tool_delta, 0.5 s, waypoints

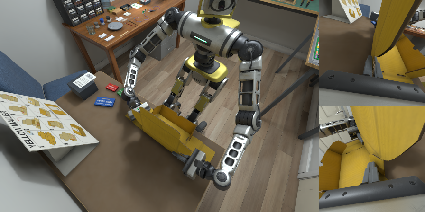R -48 658 315, 55 34 -76, -81 0 -58, 0. L 79 657 189, -75 34 57, 61 -1 80, 3. Base. Camera 691, 1 83 56, 100 -1 0

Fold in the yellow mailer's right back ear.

R503486425497469501511 L500500501500499501497 B500500500
